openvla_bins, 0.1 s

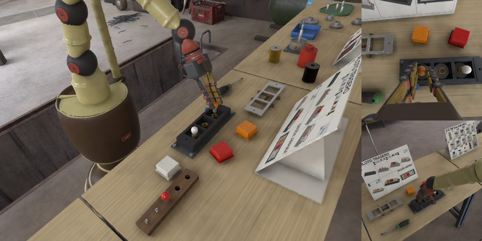R 126 -70 898, 42 84 35, -63 55 -55, 22. Base. Camera 628, -8 -76 -65

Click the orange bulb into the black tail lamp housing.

127 128 127 128 128 128 32 128 128 128
